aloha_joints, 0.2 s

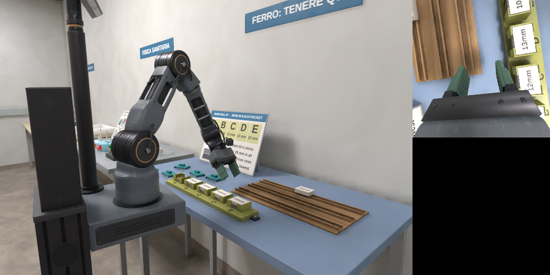R joints -18 27 122 -50 54 -39, 431 0 72, 7 -63 -77, -99 -11 0, 54. Torso joints 524. Base. Camera -182 -823 395, 52 84 -17, 85 -53 -2
[-0.318, 0.465, 2.132, -0.878, 0.937, -0.682, 0.57, 0.524, 0.000, 0.000, 0.000]

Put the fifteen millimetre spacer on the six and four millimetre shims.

[-0.203, 0.525, 2.023, -0.926, 0.918, -0.773, 0.57, 0.524, 0.000, 0.000, 0.000]
